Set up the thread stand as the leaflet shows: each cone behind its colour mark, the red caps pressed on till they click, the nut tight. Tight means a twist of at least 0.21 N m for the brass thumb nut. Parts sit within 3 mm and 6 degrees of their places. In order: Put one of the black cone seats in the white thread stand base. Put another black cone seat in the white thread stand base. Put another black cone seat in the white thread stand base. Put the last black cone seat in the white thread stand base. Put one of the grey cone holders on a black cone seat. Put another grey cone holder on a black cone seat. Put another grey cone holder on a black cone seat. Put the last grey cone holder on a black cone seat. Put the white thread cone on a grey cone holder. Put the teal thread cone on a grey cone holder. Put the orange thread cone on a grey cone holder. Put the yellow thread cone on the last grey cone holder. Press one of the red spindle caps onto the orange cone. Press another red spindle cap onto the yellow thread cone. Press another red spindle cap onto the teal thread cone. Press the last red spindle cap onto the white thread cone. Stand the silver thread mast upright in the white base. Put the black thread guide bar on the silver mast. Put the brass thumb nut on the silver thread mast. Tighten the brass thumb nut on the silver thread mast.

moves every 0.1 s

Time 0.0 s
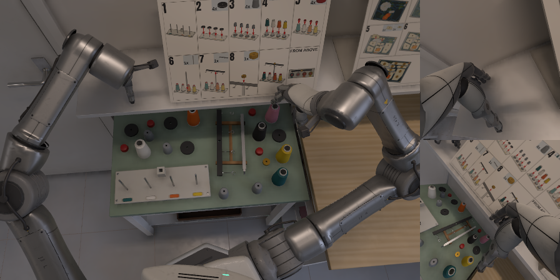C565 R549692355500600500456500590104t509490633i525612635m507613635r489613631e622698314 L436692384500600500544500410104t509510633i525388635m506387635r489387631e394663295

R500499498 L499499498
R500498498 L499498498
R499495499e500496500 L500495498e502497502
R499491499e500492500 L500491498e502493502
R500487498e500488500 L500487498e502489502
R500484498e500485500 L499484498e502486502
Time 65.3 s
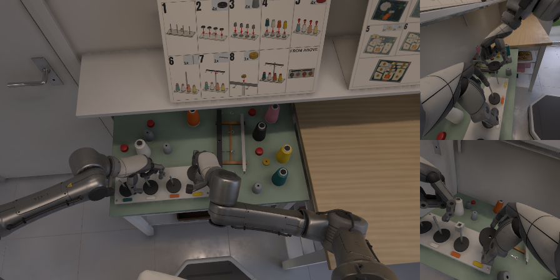C565 R482750335466594498493499600029t514519624i517581624m507549568r489546560e584717280 L448745323522594473422500437039t513487628i516411629m507453580r489456571e355673265

hold
hold
R500504500499500502500
R500508501499500503500
R501509500
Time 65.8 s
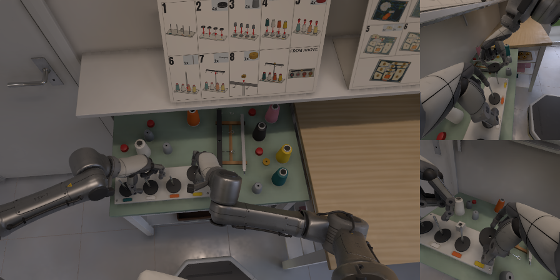C565 R482752335464593497492500600029t514519624i517581624m507549568r489546560e584718279 L448745323522594473422500437039t513487628i516411629m507453580r489456571e355673265

R502507499
R501504499
hold
hold
hold
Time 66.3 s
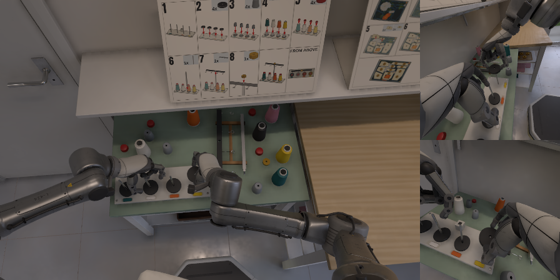C565 R482754335464593497492500600029t514519624i517581624m507549568r489546560e584718278 L448745323522594473422500437039t513487628i516411629m507453580r489456571e355673265

R501507499
R501516499
R501526499e498503493
R501532499e497504492
R501536499e496506490
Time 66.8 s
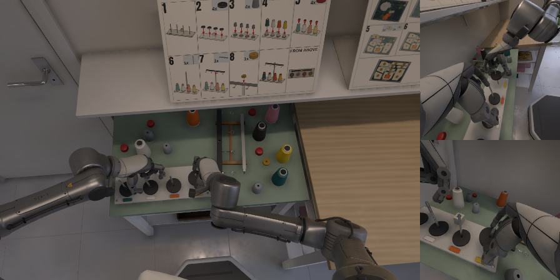C565 R482766335464593497492501600029t514519624i517581624m507549568r489546560e583720275 L448745323522594473422500437039t513487628i516411629m507453580r489456571e355673265

R501536499e494507490
R501531499e494505492
R501524499e494504494
R501517499e495503495
R501512499t502509498i500491498e496503497
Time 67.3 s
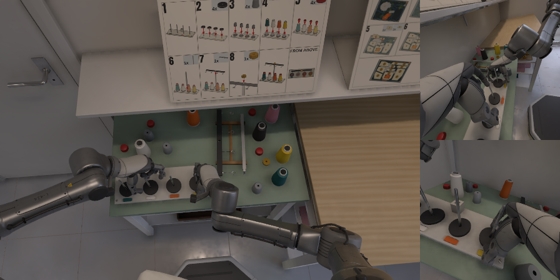C565 R482780335464593497492500600029t514519624i517581624m507549568r489546560e580722271 L448745323522594473422500437039t513487628i516411629m507453580r489456571e355673265

Rt501503499i500497499
R501499499t500499500i500501500
R501496500t500499501
R501496500t499498502i500501500
R501497499t499497503i500504502m500499503r500499503
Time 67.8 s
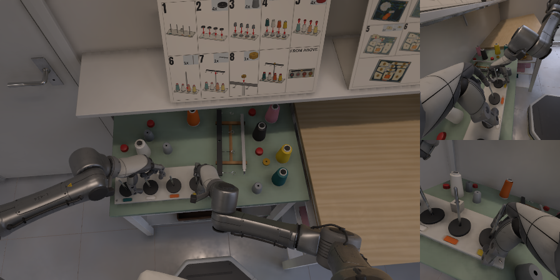C565 R482781335464593497492500600031t514518624i517582624m507549568r489546560e580723271 L448745323522594473422500437039t513487628i516411629m507453580r489456571e355673265

Rt499495505i500507505m500499506r500499506
Rt499495503m500500506r500499506
Rm500500507r500499506
Rt500498500m500499506r500499505
Rt500500499m500499505r500499504
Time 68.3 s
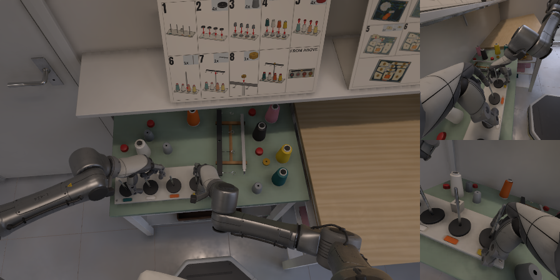C565 R482780335464593497492500600039t513512629i517589629m507547578r489544570e580723270 L448745323522594473422500437039t513487628i516411629m507453580r489456571e355673265

hold
hold
R501499500
hold
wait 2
R501492499
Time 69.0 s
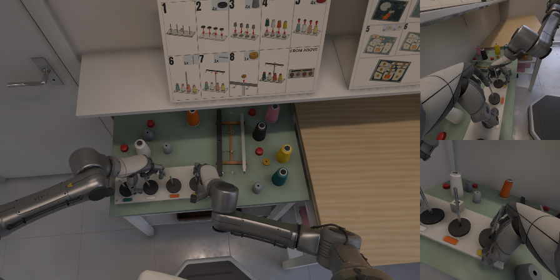C565 R482780335464593497492500600039t513513627i517589629m507547580r489544571e580723271 L448745323522594473422500437039t513487628i516411629m507453580r489456571e355673265

R501483499
R501473500i499500500
R501466500e507493512
R501464499e506492513
R501466499e504493512
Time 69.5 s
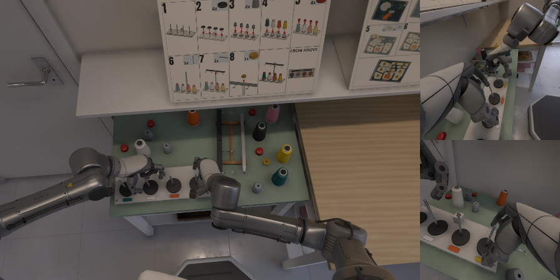C565 R482764335464593497493500600039t513513627i516589629m507547580r489544571e583720274 L448745323522594473422500437039t513487628i516411629m507453580r489456571e355673265

R500474499e502495510
R500483499e501496507
R501491499
hold
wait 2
R500499499t500499501i501501501m500500501
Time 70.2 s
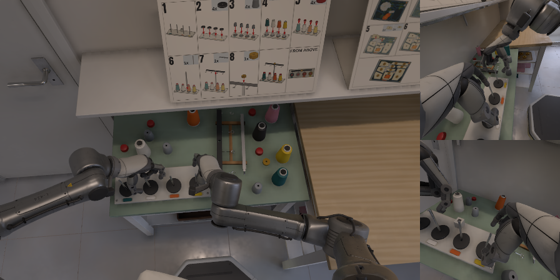C565 R482758335464593497492500600039t513513627i516589629m507547580r489544571e584718277 L448745323522594473422500437039t513487628i516411629m507453580r489456571e355673265

Rt499495504i502507505m499501513
Rt497487506i505515506m498515537
Rt497483505i507518505m499539550
Rt497485502i506514501m501561539
Ri505507499m502543518
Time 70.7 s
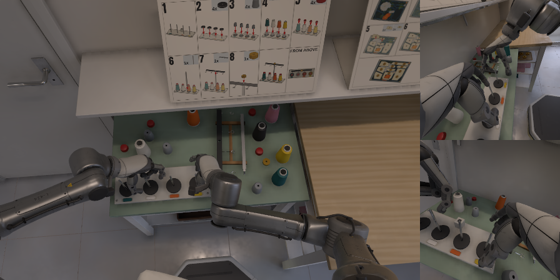C565 R482758335464593497492500600086t509495634i523610636m505584633r489544571e584718277 L448745323522594473422500437039t513487628i516411629m507453580r489456571e355673265

Rt499495499m501527502
Rm500511499
hold
R505500498t501504501i500500499m500494500
R511502496500500501500t501508500i500497499m500488500
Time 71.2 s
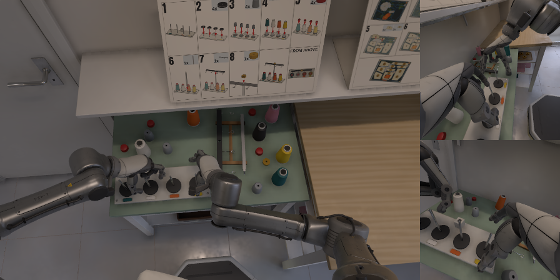C565 R483758335464593497492500600102t509491633i525608636m507611635r489544571e585718277 L448745323522594473422500437039t513487628i516411629m507453580r489456571e355673265

R521508492500500502500t502511500i500494499m500488500
R533516488500500502500t502510500i500494499m500490500
R541519486500500502500t502510500i500493499m500490500e536494475
R545518485500500502500t502510500i500492500m500490500e539490474
R540515486500500502500t502511500i501490500m500489500e533490476
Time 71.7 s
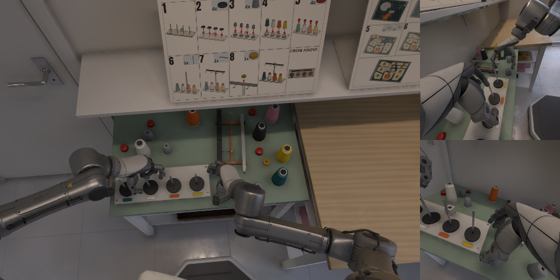C565 R500766329461592497492500600070t512508634i525597635m506592635r489544571e601716265 L448745323522594473422500437039t513487628i516411629m507453580r489456571e355673265

R529513489t502511500i501490500m500489500e523493481
R517510494500500501500t502511500i500489500m500495500e512496489
R507505497i500489500m500495500e505498496
Rt500502500i500495500
Rt500502500i500496500
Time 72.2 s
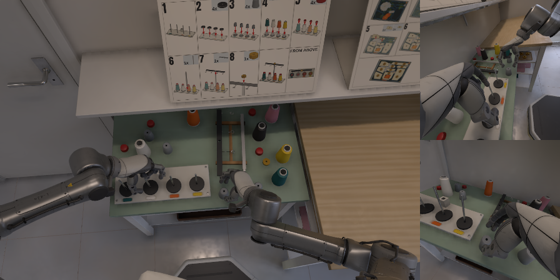C565 R508770326460591497492500600043t514521634i526581635m506581635r489544571e607714259 L448745323522594473422500437039t513487628i516411629m507453580r489456571e355673265

Rt500502500m500498500
Rt500499500m500499500
Rt500501500i500499500
hold
Rt500501500
R500504500
R499513500
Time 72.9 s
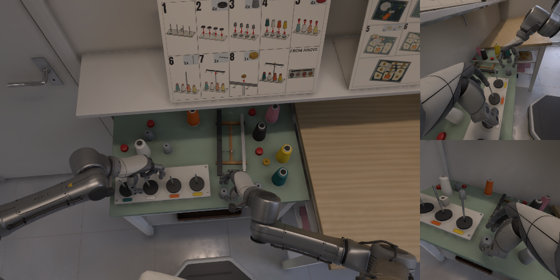C565 R508772326460591497492500600040t514522634i526579635m506579635r489544571e607714259 L448745323522594473422500437039t513487628i516411629m507453580r489456571e355673265

R499518500t500502500i500496500m500497500
R500519500t501506500i500493500m500493500
R501514499t501509500i500490500m500490500
R501506499t502510500i500495500m500490500
Rt500502501i500494500m501500500
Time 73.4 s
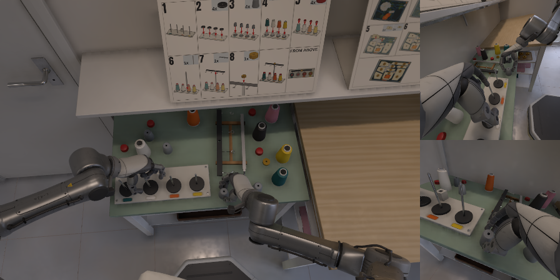C565 R508779326460591497492500600027t515528635i526571636m507571636r489544571e604717256 L448745323522594473422500437039t513487628i516411629m507453580r489456571e355673265

Rt500503499i499498499m500498499
Rt501510497i499495498m500495497r500500498
Rt501516495i499493497m499491497r500500497
Rt501517495i499492498r500500497
Rt501517495i499491498m500491497r500500497
Rt501516496r500500497
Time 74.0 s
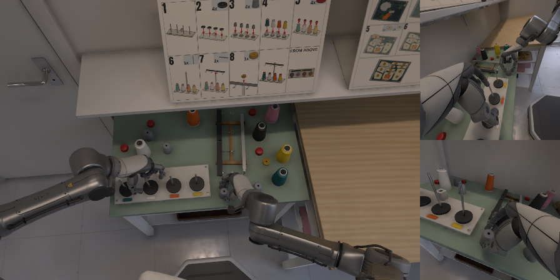C565 R508779326460591497492500600025t515529634i526570635m506571635r489544567e604717256 L448745323522594473422500437039t513487628i516411629m507453580r489456571e355673265

R500495499t501516496r500500497
R500486499t501516496r500501497
R497475501t501517496r500501497e505494511
R493465502t501517496r500501497e504493516
R488458503500501500500t501517495r500501497e499494521
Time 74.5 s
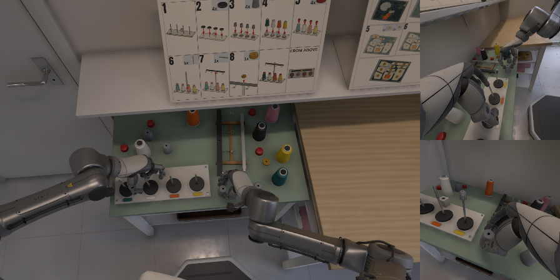C565 R506769327459591497492500600025t515529634i526569635m507571635r489545563e606715259 L448745323522594473422500437039t513487628i516411629m507453580r489456571e355673265

R482456505t501517495e493496525
R477456507t501517495i498492498r500501499e487498528
R476456509t501517496e483497531
R474462511t501517495e478498532
R469472511500499500500t501517495e472501530
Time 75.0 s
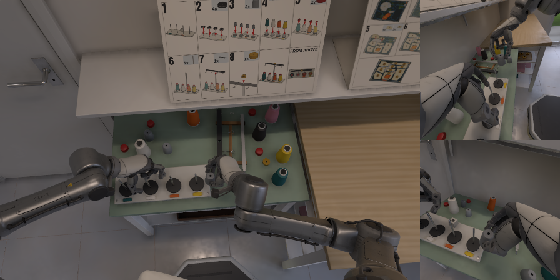C565 R494746332459591497493500600025t515529634i525570636m507571635r489546561e598713274 L448745323522594473422500437039t513487628i516411629m507453580r489456571e355673265

R470485510t502517495e472503524
R477496507t501517495e477503515
R486501504t501517495
Rt501517495
R500500499t501517495
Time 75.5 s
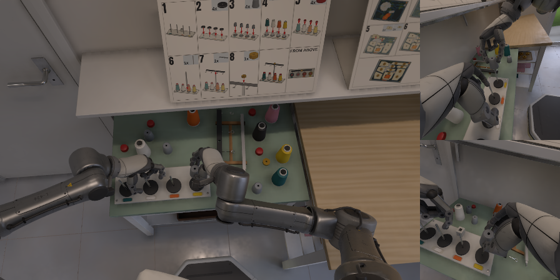C565 R484743335460591497493500600025t515529634i525570636m507571635r489546561e588715281 L448745323522594473422500437039t513487628i516411629m507453580r489456571e355673265

Rt501517495
Rt501517495
Rt501517496
Rt501517496
R501502499t501517496
R500506499t501517495
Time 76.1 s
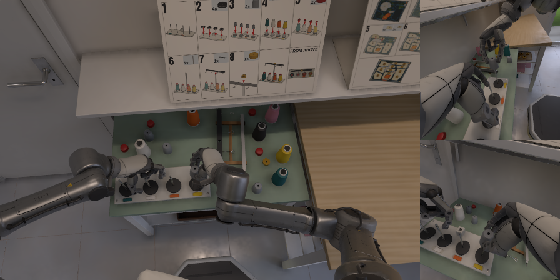C565 R484744335459591497493500600025t515529634i525570636m507571635r489546561e588715281 L448745323522594473422500437039t513487628i516411629m507453580r489456571e355673265

R500508500t501517495
R501508500t501517495
R501505499t501517495
R501502499t501517495
Rt501517495
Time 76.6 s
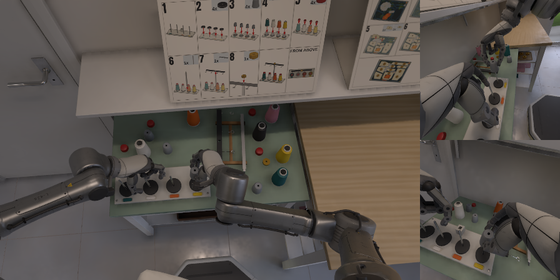C565 R483748335459591497493500600025t515529634i525570636m507571635r489546561e588716279 L448745323522594473422500437039t513487628i516411629m507453580r489456571e355673265

R501499499t501517495
Rt501517496
R501504499t501517496
R501515499t501517496
R501526499t501517495m499492497e499504493
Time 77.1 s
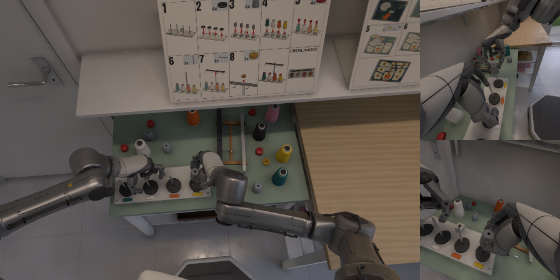C565 R483752335460591497493500600025t515529634i525570636m507571635r489546561e588717278 L448745323522594473422500437039t513487628i516411629m507453580r489456571e355673265

R501536499t501517495e498506490
R501539499t501517495e496507488
R501537499t501517495e494508488
R501530499t501517496e494506491
R501521499t501517496
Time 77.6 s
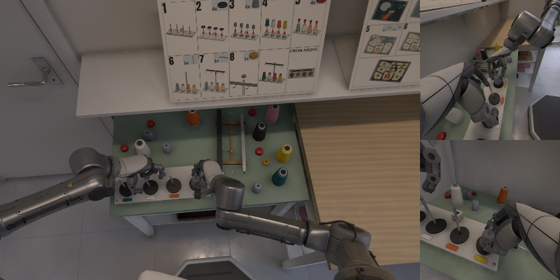C565 R483771335460591497492500600025t515529634i525570636m506571635r489546561e586720273 L448745323522594473422500437039t513487628i516411629m507453580r489456571e355673265

R501512499t501508498i500496499m500496499
Rt500500499i500500501m500499500
R501500500t500499500i500501500m500501500
hold
Ri500501499m500501500
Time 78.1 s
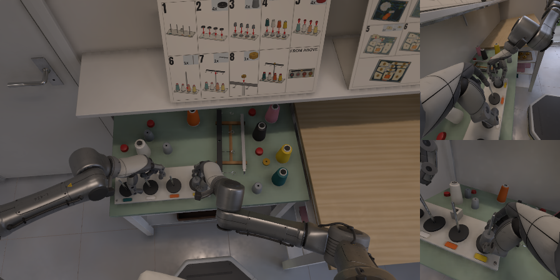C565 R483773336459591497493500600029t515526634i526571636m506572635r489546561e585721271 L448745323522594473422500437039t513487628i516411629m507453580r489456571e355673265

Rt500500499i500502500m500502500
Rt499496500i500506500m500505500
Ri500506500m500505500r500498505
Rr500499506
R500495499t500501500i500501500r500499506 L497498499
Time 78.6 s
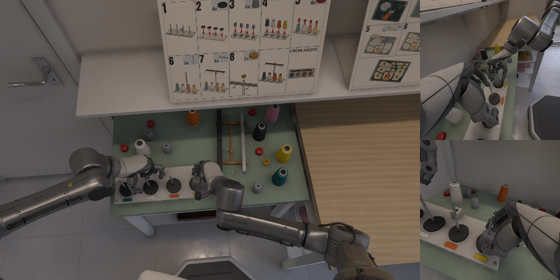C565 R483773336460591497493500600038t514523634i526577636m506577635r489545566e585721271 L448745323522594473422500437039t513487628i516411629m507453580r489456571e355673265

R501486499t500501500r500499506 L489496498
R500475499t500499500i500502500m501502500 L477497497501500500500
R497465498500500498500r500499503e501493515 L464499496
R490463498501500496500e492494520 L455500496
R482470501501500496500r500500501e481497521 L450500497
